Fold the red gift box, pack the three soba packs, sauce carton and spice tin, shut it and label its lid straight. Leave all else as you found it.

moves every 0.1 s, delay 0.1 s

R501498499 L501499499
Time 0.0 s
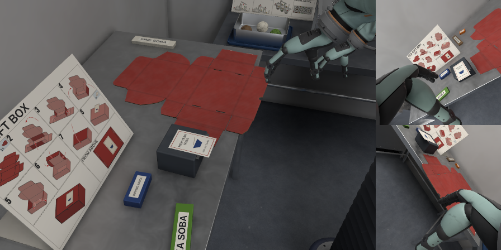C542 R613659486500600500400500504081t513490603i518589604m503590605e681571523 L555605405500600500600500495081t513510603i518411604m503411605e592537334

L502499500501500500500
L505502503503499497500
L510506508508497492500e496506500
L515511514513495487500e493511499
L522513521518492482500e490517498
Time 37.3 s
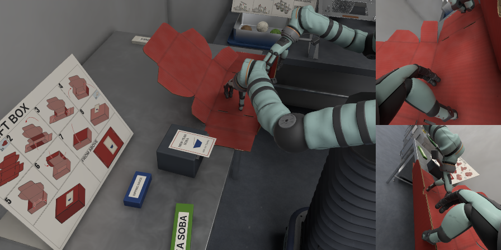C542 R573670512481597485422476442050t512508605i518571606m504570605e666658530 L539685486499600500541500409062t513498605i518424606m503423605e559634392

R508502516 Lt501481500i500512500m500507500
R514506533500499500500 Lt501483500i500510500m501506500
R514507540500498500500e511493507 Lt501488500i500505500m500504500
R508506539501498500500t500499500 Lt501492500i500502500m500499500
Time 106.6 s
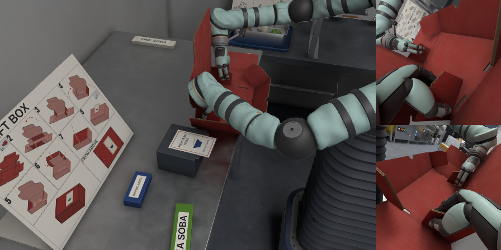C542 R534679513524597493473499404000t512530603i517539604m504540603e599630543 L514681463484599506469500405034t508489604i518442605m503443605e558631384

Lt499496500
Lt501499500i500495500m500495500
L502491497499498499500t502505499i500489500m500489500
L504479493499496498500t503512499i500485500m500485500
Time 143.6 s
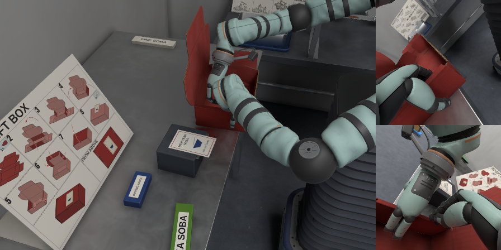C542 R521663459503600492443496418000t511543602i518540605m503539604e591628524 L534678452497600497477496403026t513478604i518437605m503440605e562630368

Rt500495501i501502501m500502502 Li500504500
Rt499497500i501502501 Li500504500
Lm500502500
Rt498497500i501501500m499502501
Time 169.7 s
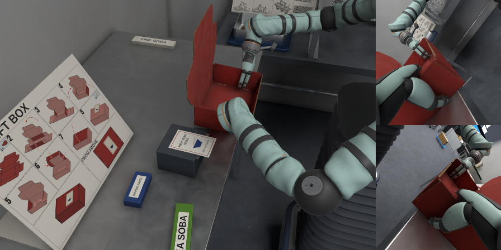C542 R549683510481598501472495404008t514534604i517554605m504555605e631642552 L533683450486597521473516405005t513472604i518456605m504454605e565642355

R501498500500500502500t500512496i500496499 L501499499
R500501500 L500502499501500500500
R501504500 L500505499
R501506500 L501507499
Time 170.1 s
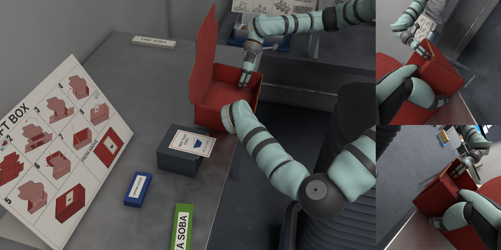C542 R549683510479598501471495404007t514534604i517553604m504554604e631642552 L533683450484596522474517405005t513472604i518456605m504454605e566642355

R501508500 L501509499
hold
Rm500499500 L500508499t502486496i499507497
R501506500t501512495
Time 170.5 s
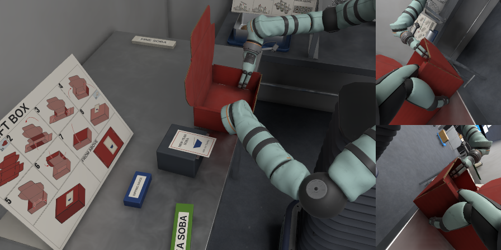C542 R549684510480598502471496404007t514534604i517553604m504554604e631643552 L533684450484597521474516405005t512473604i518456605m504455605e566643356

hold
hold
R502507500 L501508498
R502508500 L501509498
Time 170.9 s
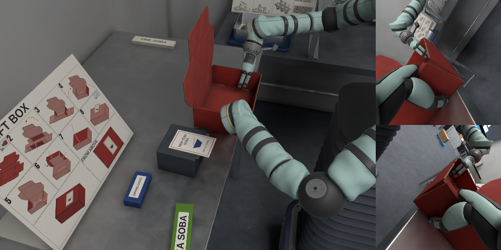C542 R549684510480598502471496404007t513534604i517553604m504554604e631643551 L533684450485597521474516405005t512473605i518456605m504455605e566643356

Rt500511496m500498500 L501510498
R502509500 L501511498
R501510500t501511496
R501511501m500499499 L500511498
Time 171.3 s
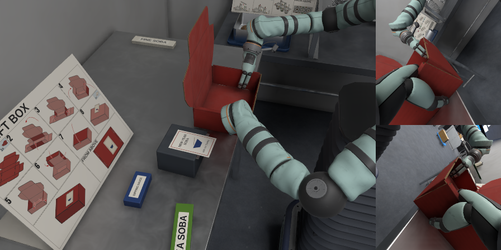C542 R549684509481598502471496404007t513534604i517552604m503553605e630643551 L533684450485597520475516405005t512473605i518456605m504455605e566643356

hold
hold
hold
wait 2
R502506501t502517493i500494498m500497499 L501507498498502500500t503480493i499511496m500505498
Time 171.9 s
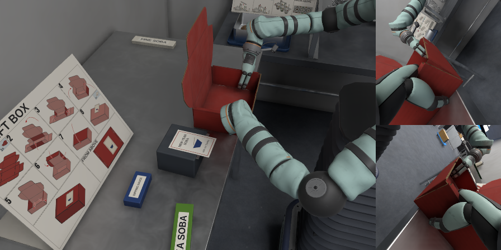C542 R549685510481598502471496404007t513534604i517552604m503553604e630643551 L533684450485597520475516405005t512473605i518456605m504455605e565643356

R501501500t502520491i500492497m500496499 L500503499494502499500t503477492i499512495m500506497
R501498500t502521491i500491497m500495499 L500499500493501499500t503477491i498513494
R500494500i500493498m500497499 L499496501492501499500t503478491i497514493
R495494503 L494496504
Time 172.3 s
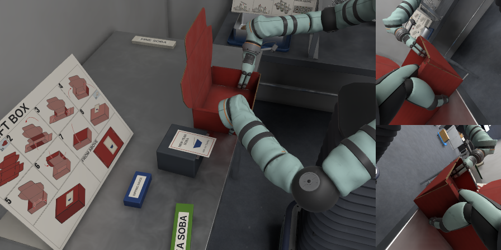C542 R548684510481598502471497404005t513534604i518551604m503552604e630642552 L533684450487599510474506404004t512471604i516455605m504454605e561639359

R489495506 L488497507499501500500
R486497507498500502500 L484499508
R485498507 L483499508
R484498507 L484499508500501501500
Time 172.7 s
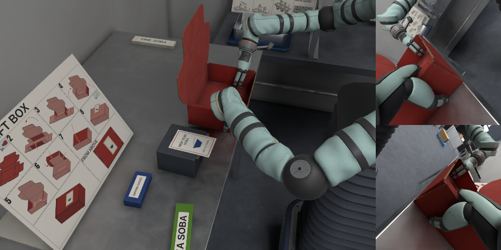C542 R543683513480598502471496404005t513534604i518551604m503552604e626641550 L527683453488599507473504404004t512471604i517455605m504454605e558637366

R485498507499500501500 L484499508
R485498508 L484499508
R487498507499500501500 L486499508500500500500
R492498504 L492499505
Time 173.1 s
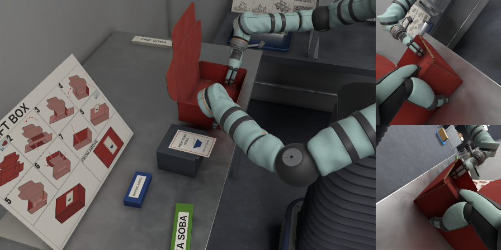C542 R536683516480598502470496405005t513534604i518551604m503552604e620640548 L519683457488599508471504404004t512471604i517455605m504455605e556636373

R498498500499500501500 L498499501
R501501499 L501500499
R502505499 L501501499
R502507499
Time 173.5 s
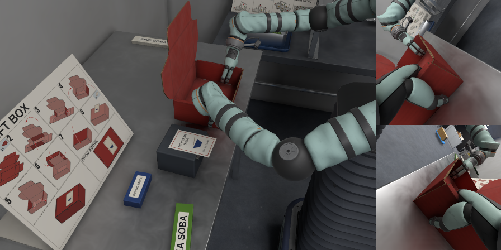C542 R534684517479598502470495405005t513534604i518551604m503552604e619640547 L518684458488599507471504404004t512471604i517455605m504455605e556636374

R502509499 L500502500
hold
Lt502478491m500506497
L500500500
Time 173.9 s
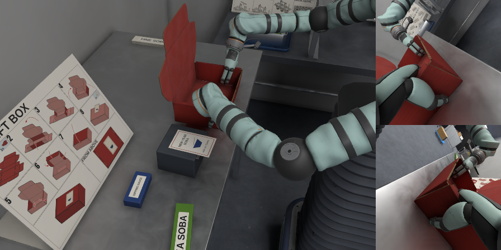C542 R534684517480598502469496405005t513534604i518550604m503552604e619640547 L518684458488599508472504404004t512471604i517455605m504455605e556636374

hold
hold
R500499500500500500500
hold
Ri499493497m500497499
